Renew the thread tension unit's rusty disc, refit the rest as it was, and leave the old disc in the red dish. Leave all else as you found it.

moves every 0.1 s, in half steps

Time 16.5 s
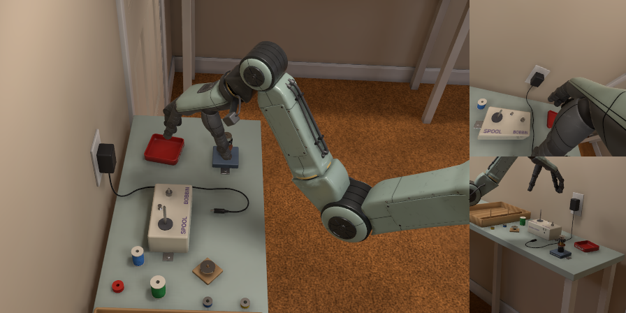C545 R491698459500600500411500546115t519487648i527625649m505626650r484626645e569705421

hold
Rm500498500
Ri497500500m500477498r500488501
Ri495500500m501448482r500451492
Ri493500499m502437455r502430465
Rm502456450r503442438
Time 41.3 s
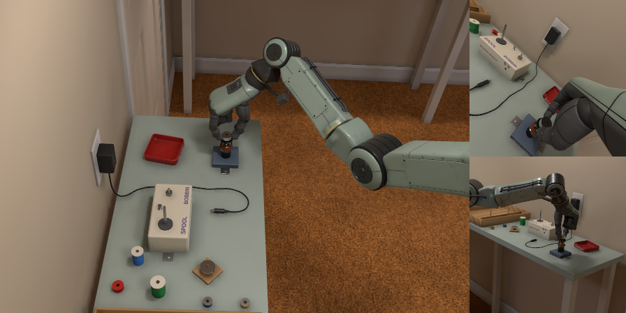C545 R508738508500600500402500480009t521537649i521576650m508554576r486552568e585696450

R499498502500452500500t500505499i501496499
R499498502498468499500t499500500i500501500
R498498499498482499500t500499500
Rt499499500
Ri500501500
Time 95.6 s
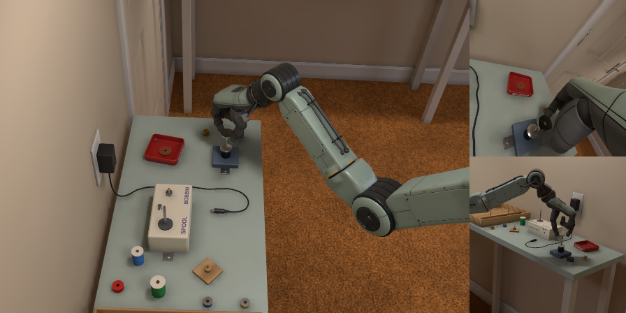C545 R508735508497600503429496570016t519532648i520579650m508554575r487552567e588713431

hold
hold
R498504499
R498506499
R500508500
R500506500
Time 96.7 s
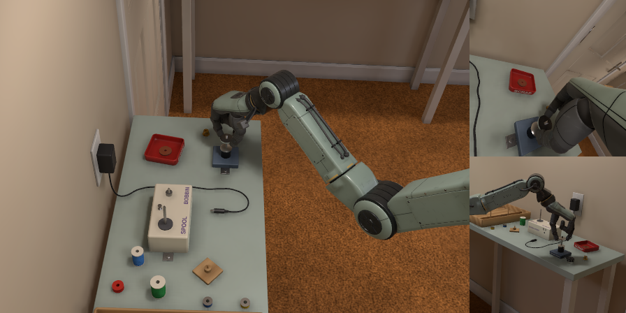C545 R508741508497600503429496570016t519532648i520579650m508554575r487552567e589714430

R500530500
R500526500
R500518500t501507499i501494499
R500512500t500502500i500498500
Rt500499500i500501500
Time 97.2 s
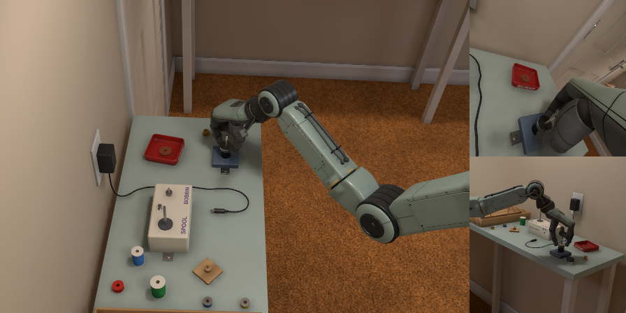C545 R508747508497600503429496570016t520532649i520580650m508554575r487552567e590716429

hold
R500498500t500499500
Rt500499500i500501500
Rt500497500i500503500
hold
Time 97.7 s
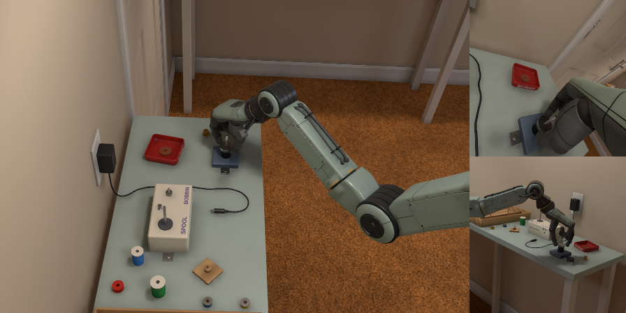C545 R508747509497600503429496570020t519529649i520582650m508554575r487552567e590716429

Rm500499504r500498504
R500496500i499502500m500498508r500497507
R500484500m500498509r500497508
R500468500m499500507r500499507
R501454498m500500503r500500505
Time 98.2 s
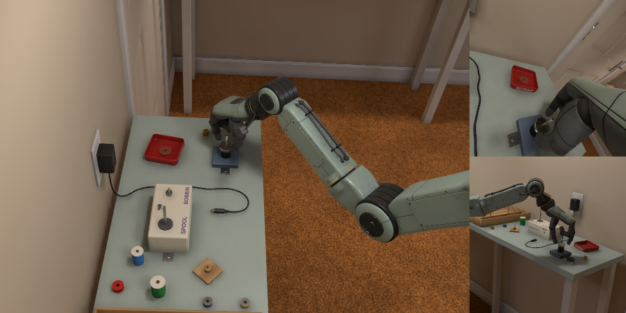C545 R508743509497600504429495570022t519527649i520585650m508552585r487548576e590715429

R501444498m500500503r500500503
R500444500m500500503r500500502
R499450504t500502500i500498500m500501503
R489466521498500499500
R475478544t501506499i501494499m500500499r500500499
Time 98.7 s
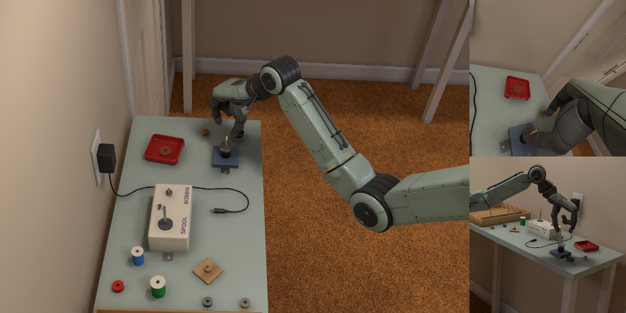C545 R507730510497600503429495570021t519529649i520584650m508552589r487549579e586711434

R464494564t500502500i500497500m500500501r500500501
R456506574t500502500i500497500m499500500r499500500
R459520571501500503500t500498500i500501500m500500501r500500501
R464532562t500499500m500500501
R473546550
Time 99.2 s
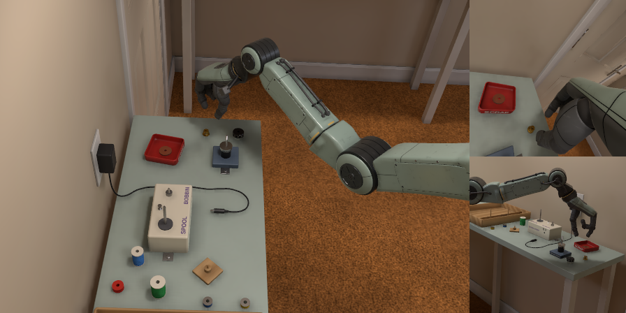C545 R496733528497600502429496570018t520530648i520582650m508552589r487548580e578695446

R483564530
R494574513
R497564501
R500542500
R501520498
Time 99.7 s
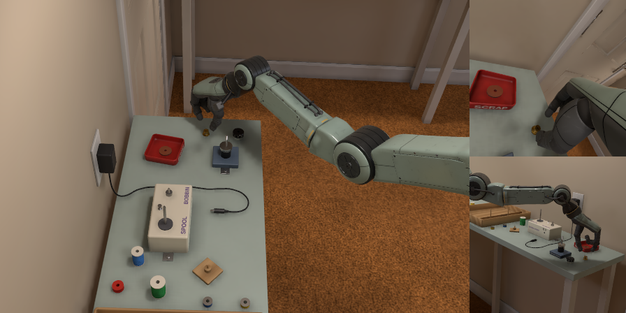C545 R494749532497600503429496570018t520530648i520582650m508552590r487549580e577692448

R501506498502500501500
hold
hold
R500516500t500502500i500498500
R500530500i500499500m500500499r500500499
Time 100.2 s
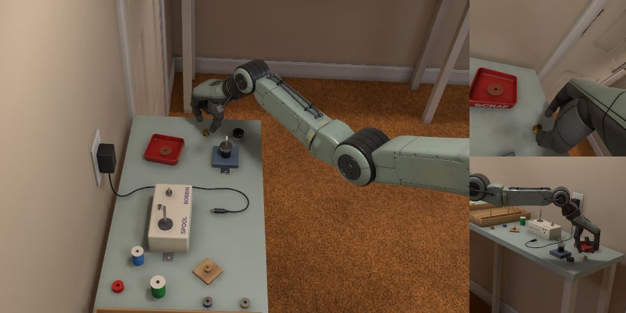C545 R494751532496600504429495570017t520531648i520582650m508552590r487549580e577693447

R500532500t500506499i500495499m500500497r500500497
R500524500t500502500i500499500m499500500r500499500
R500514500t500503501i500498501m500500501r500500501
Rt500502501i500498501
Rt499504500i500496500
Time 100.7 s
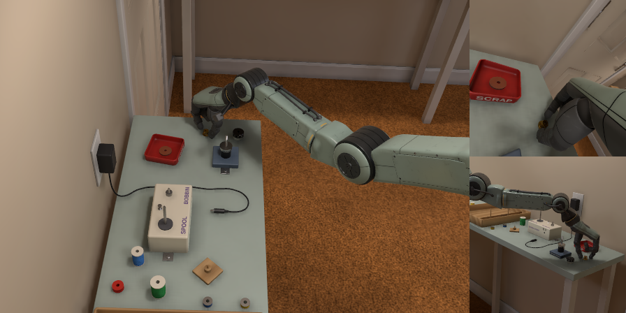C545 R494756532496600504429495570011t520535649i521579650m508552589r487548580e577692448

Rt500505500i501494500
Rt500505500i501495500
Rt500505500i500495500
Rt500505500i500495500
Rt500502499i500497499
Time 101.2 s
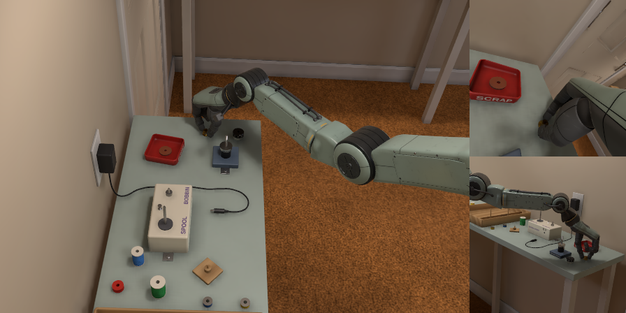C545 R494756532496600504429495570003t519541649i521573651m508552589r487548580e577692448

R500488500t500506498i501494498m500500497r500500497
R500472500t500507497i501493497m500500496r500500496
R500454500t501509498i501492498
R501440498t501508498m500500496r500500497
R502424494m500500496r500500497
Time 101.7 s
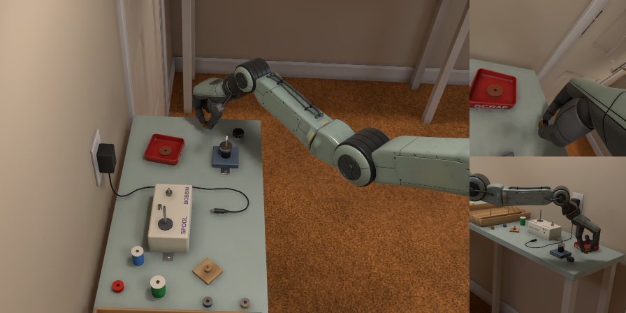C545 R494747532496600504429495570001t519542649i521571650m508552585r487549575e577693447

R506416489m500500496r500500497
R516432472m500500496r500501497
R525452456m500500496r500501497
R534472442
R540486431m500501497r500501497
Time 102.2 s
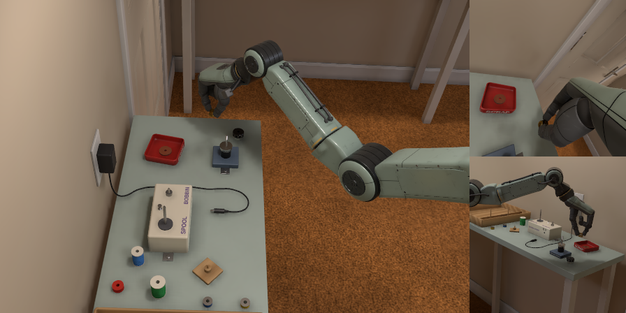C545 R499730523496600504429494570001t519542649i521571650m508553579r487550571e581701442

R540500431
R536504438
R526510454m500501499r500502498
R516518472
R509516486
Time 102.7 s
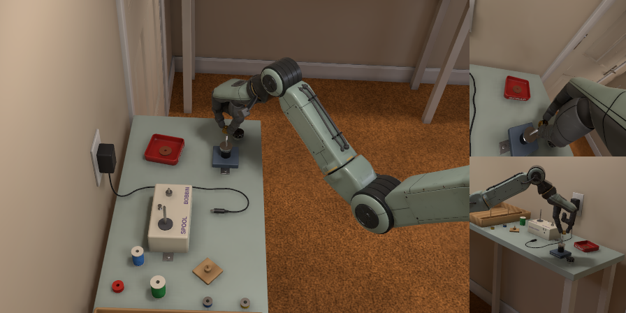C545 R507732509496600504429494570002t519542649i521571650m508554576r487552567e588713432

R504508495
hold
hold
hold
R498502499
R498506499
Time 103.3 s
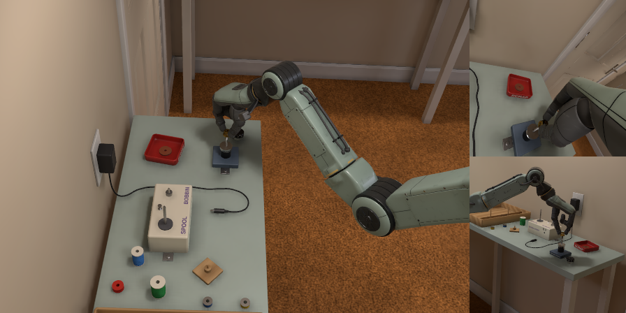C545 R508733508496600504429495570002t519542649i521571650m508554576r487552567e588713431

R500508500
R500510500
R500518500
R500526500
R500530500
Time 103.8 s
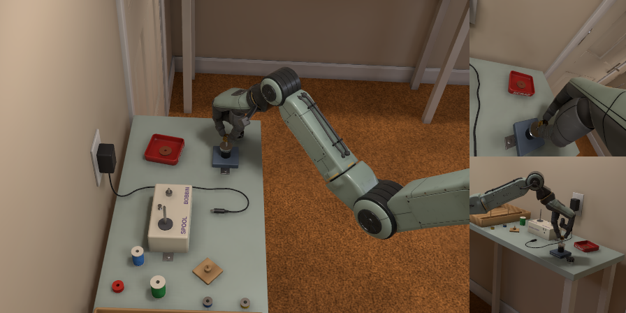C545 R508738508497600504429495570002t519542649i521571650m508554576r487552567e589714430

R500528500
R500524500
R500518500t501506498i501494498
R501510498t500502499i500498499
Rt500499500i500501500
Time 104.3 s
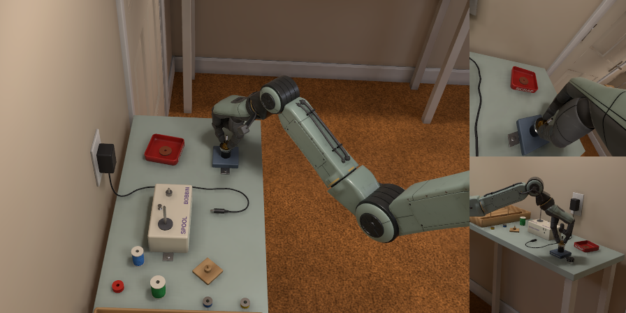C545 R508743508496600504429495570003t519541649i521572650m508554576r487552567e590715429

R500500500
Rt500499500i500501500
R500498500t500499500i500501500
Rt500497500i499503500
Rt500494500i499506500m500498503r500498504
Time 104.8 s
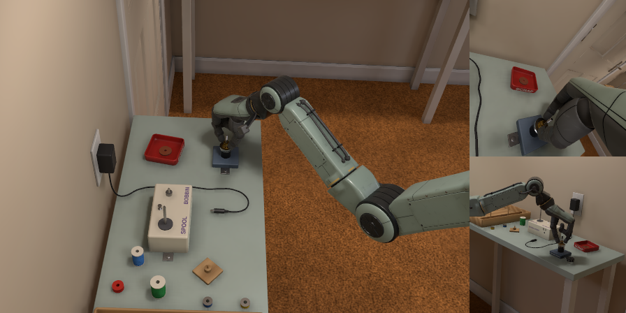C545 R508743508496600504429495570008t519538649i521575650m508554576r487552567e590715429

Rt500494500m500499504r500498506
Rm500499509r500499506
Rm499500506r500499507
R500498500r500499506
R500488500m500500503r500498505
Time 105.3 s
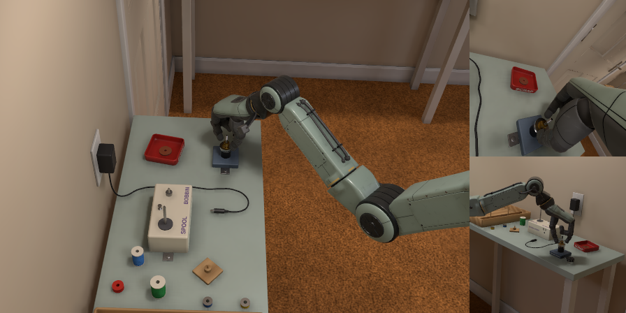C545 R508743508496600504429495570014t519533649i520579650m508553584r487549578e590715429

R500476500
R500464500m500500503
R500456500m500500503
R500456500
R501462503t501499500i500501500
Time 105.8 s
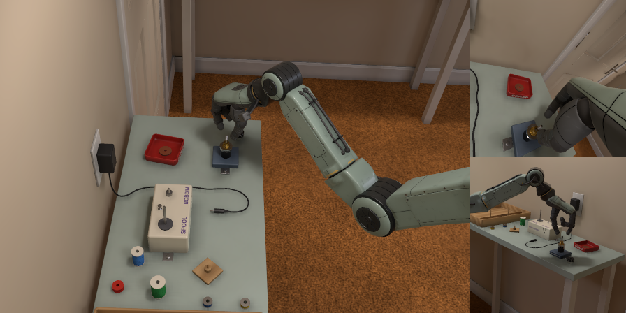C545 R508733508496600504429495570014t519533649i520579650m508552589r487548579e588713431

R508472520498500499500t500495500i499504500
R516482539497500497500t500492500i499507500
R524494561497500497500t500493500i499507500
R528508575497500497500
R528528575497500497500
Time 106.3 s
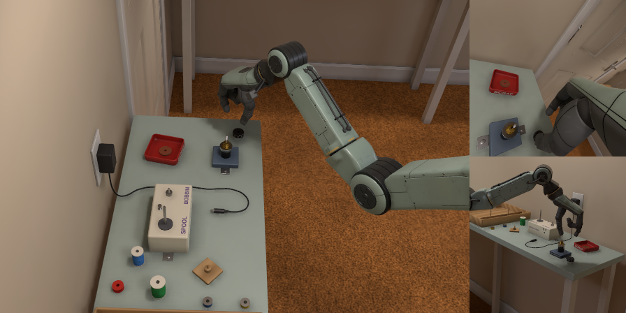C545 R513731522499600501429499570026t519525649i519587650m508553589r487548579e588707440

R523544563497500497500
R514558539
R507564517
R503558503
R501544498
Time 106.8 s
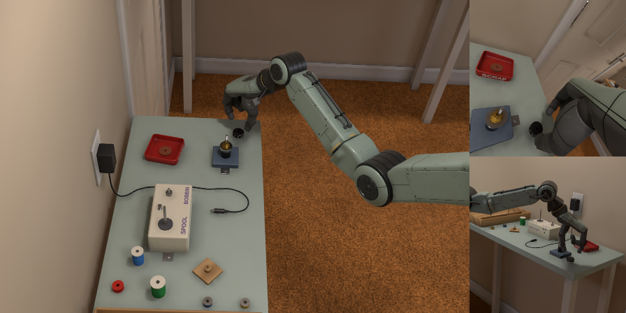C545 R516745530500600499429501570026t519525649i519588650m508553589r487548579e590705444

R501524498
hold
R500500500
hold
R500502500t500502500i500498500
R500514500
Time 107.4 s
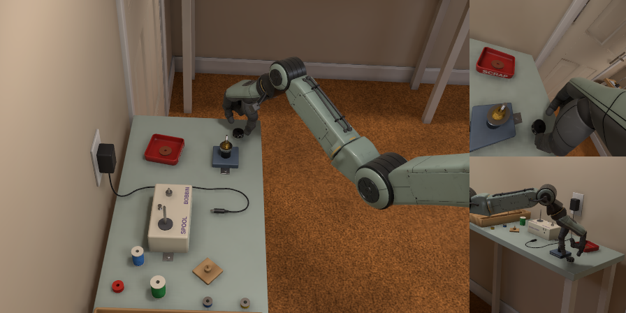C545 R516748530500600500429500570025t519526649i519587650m508553589r487548579e590706443

R500528500
R500530500
R500524500t500502500i500496500
R500514500t500505500i501493500
R501506498t500508500i501493500
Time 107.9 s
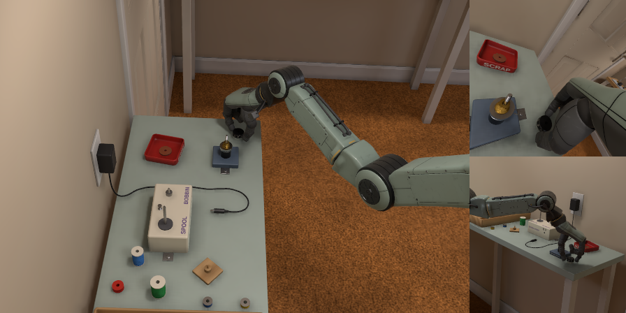C545 R516754530500600500429500570020t520529649i520583651m508552589r487548579e591707443

Rt500510500i501493500
Rt500504500i501494500
Rt500501499i501494498
Rt500505498i501490497m500500497r500501498
Rt501510497i501489497m500500496r500500496
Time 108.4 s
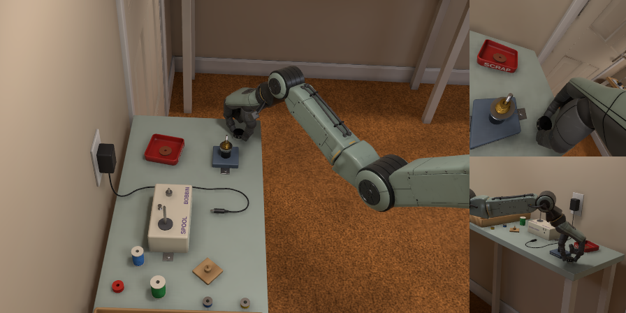C545 R516754530500600500429500570014t519532649i521577650m508553588r487549578e591707442

R500498500t501512497
R500486500m500500496r500500497
R500470500m500500496r500500497
R500450500i502489497m500500496r500500497
R499432497m500500496r500501497
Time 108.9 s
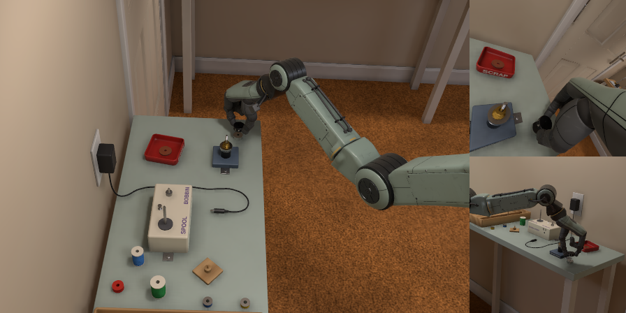C545 R516746530500600500429500570013t519533648i521577650m508553581r487548573e590706443

R494418487m500500496r500501497
R488416473
R476438447498492499500t501510498m500501497r500501497
R466468425498486499500
R467494421498486499500
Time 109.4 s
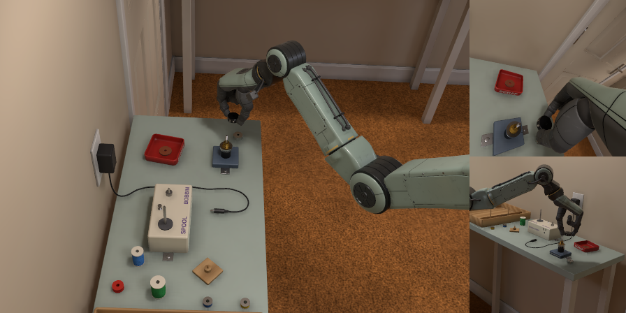C545 R511731517500600500425500566014t519533649i521577650m508554576r487550568e587706440

R472506433500490500500m500500499r500502499
R482518458500494500500
R492524480498498499500
R498518493
hold
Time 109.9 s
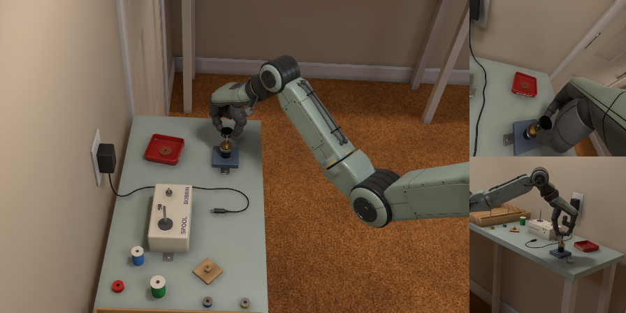C545 R507735509500600500422500563014t519532649i521577650m509554576r487552568e587710435

R500500500
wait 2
R500504500
R500506500
R500508500
R500510500
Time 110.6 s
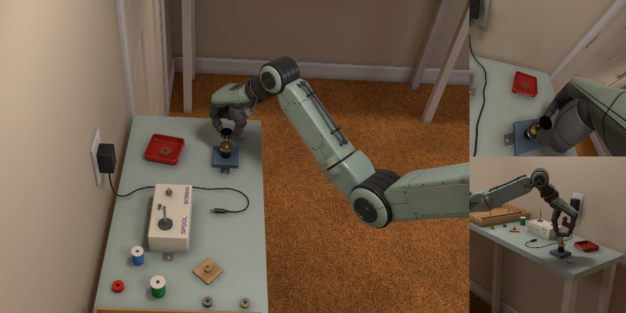C545 R507735509500600500422500563014t519532649i521577650m509554576r487552568e587711434

R500518500
R500522500
R500522500t502511498
R501518498t502508498i501493498
R501512498t500503499i500498499
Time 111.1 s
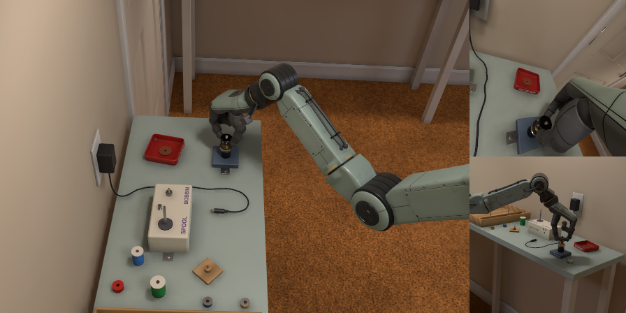C545 R507741509500600500422500563014t520532649i521577650m509554576r487552568e588712433

R500504500t499500500i500501500
Rt499499500
Rt500499500
R500498500t500499500i500501500
Rt500497500i500503500
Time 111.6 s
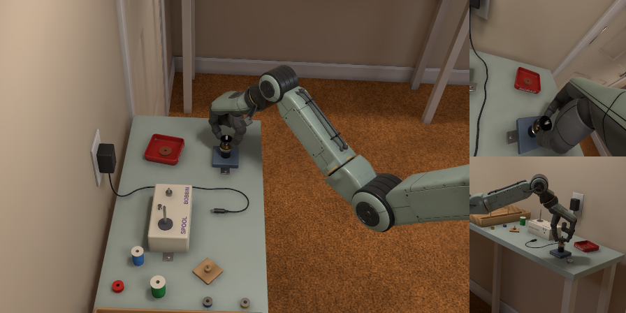C545 R507741509500600500422500563017t519530649i521579650m509554576r487552568e588712433

Rt500494500i499507500m500499504r500498503
Rt500496500i499505500m500498508r500499506
Rt500499500m500498509r500499506
R500496500m499500508r500499507
R500482500m500500503r500498505
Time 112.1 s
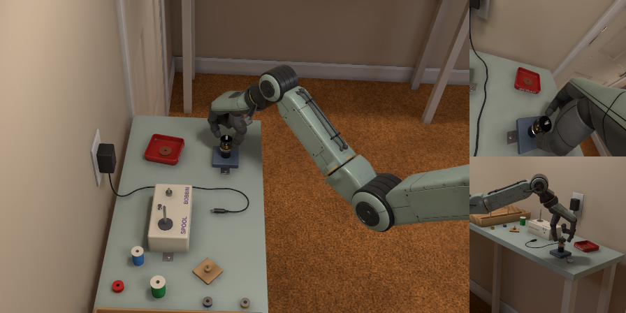C545 R507741509500600500422500563023t519526649i520585650m508551586r487550575e588712433

R500464500m500500503r500498504
R500452500m500501502
R503450503t500501500r500500502
R508462520500502500500m500501502
R516478539500506500500
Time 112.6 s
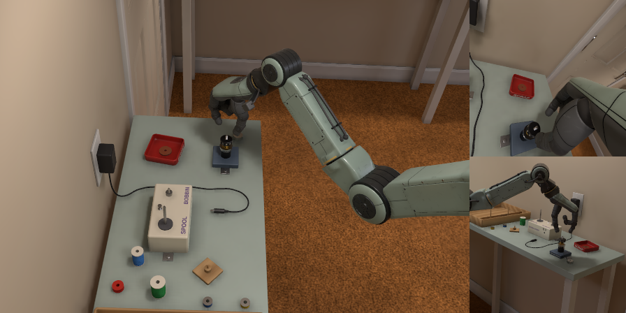C545 R508730511500600500423500564023t519527649i520585650m508552589r487548580e586709437

R526496561500508500500
R531510576500510500500
R531534572500510500500
R524554559500508500500
R514568532
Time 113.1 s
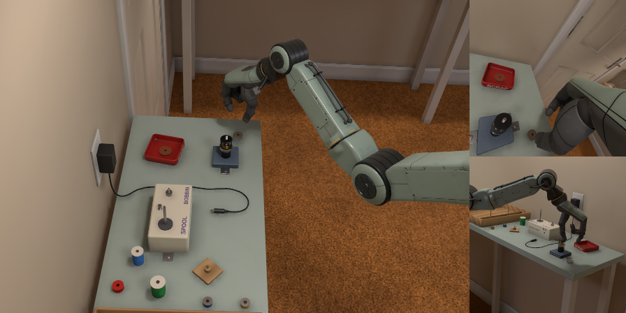C545 R515736528500600499428501570023t520528649i520585650m508552590r487549580e588704445

R504570512502502501500
R500560500
R501544498
R501524498
R500508500
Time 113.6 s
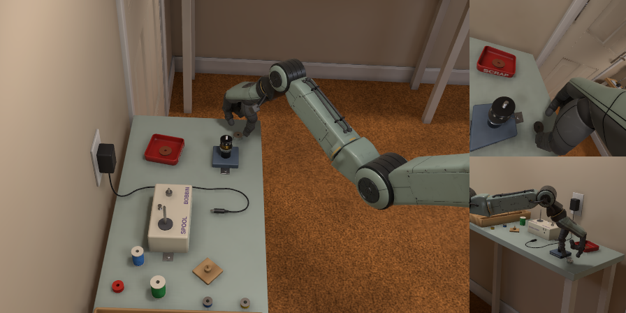C545 R516750530500600500429500570023t519528649i520585650m508552590r487549580e590706443

hold
hold
R499516497t500501500i500497500
R499530497t500505499i500494499m500500498r500500498
R501530498t500501500i500498500m499500500r500499500
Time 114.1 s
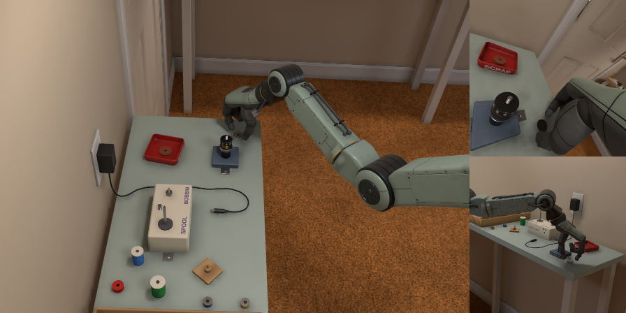C545 R516754530500600500429500570018t520530648i520581650m508552589r487549579e590707443

R500522500t500502500i500497500r499500500
R500514500t500505499i501494499m500500498r500500498
R500506500t500502500i500497500m500500501r500501500
Rt500503500i501496500m500500501r500500501
Rt500505501i500497501
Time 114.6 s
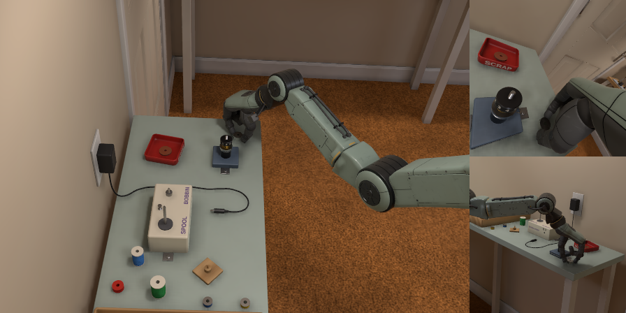C545 R516756530500600500429500570013t520533648i521577650m508552589r486549579e591707442

Rt500509500i500495500
Rt500499500i500499500
R501500498t500502499i501494498m500500499r500500499
R500488500t500505498i501490497m500500496r500500496
R500472500t501508498
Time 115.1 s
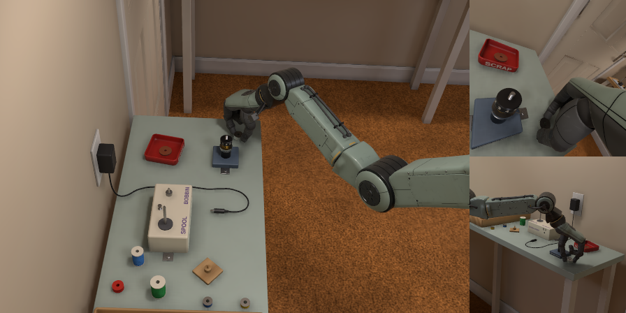C545 R516756529500600500429500570011t520534649i521575650m508552588r486548578e591707442

R500448500t501510498i501492498m500500496r500500496
R501430498m500500496r500500497
R496412492m500500496r500500497
R492408485501496498500i501491498m500500496r500501497
R487432475501476498500
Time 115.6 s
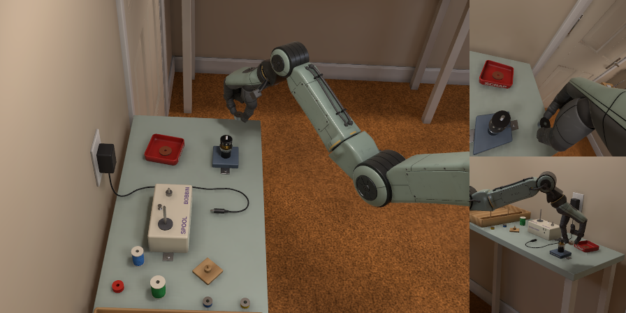C545 R515734527500600501427499568010t520535649i521575650m508553581r486549572e589705444

R486462468498456499500t500508498m500500496r500501497
R485482463498444499500
R482490458498440499500m500500497r500501497
R480496453498438499500m500501498
R481500451497440501500
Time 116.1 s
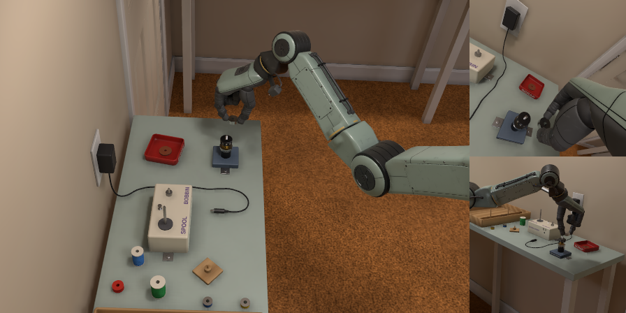C545 R510730516501600501402501521010t520535649i521575650m508553577r486550568e588701447

R484500461497442501500m500501499r500501499
R489504471497448501500
R491512478499468502500
R492520480
R496514486498500499500
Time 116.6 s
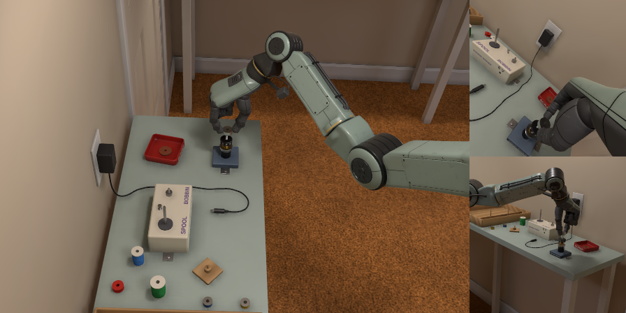C545 R508733508500600500400500491010t520535649i521575650m508554576r486551567e586698449

hold
R500500500
hold
hold
R498500499
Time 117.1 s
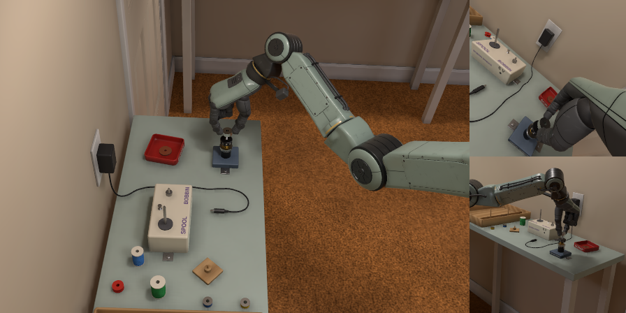C545 R508733508500600500400500491010t520535649i521575650m508554576r486551567e586698449

R497502501
hold
hold
hold
R501500498
R501502498
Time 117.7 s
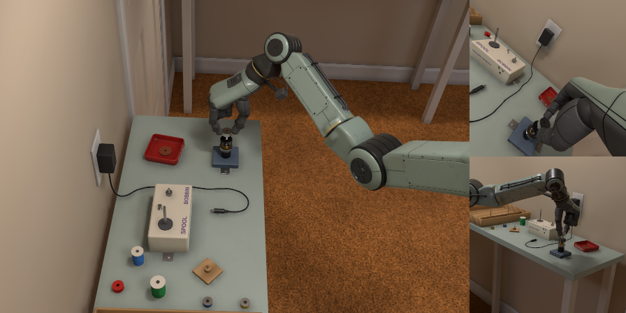C545 R507734508500600500400500491010t520535649i521575650m508554576r486551567e586698449

R500506500
R500510500
R500512500
R500512500
R500508500
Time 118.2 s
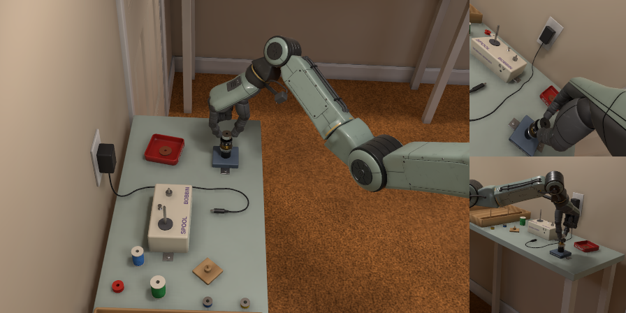C545 R507736508500600500400500491010t520535649i521575650m508554576r486551567e586699449

hold
hold
R500502500500514500500t500512497i502488496
R500500500500532500500
R500500500500554500500
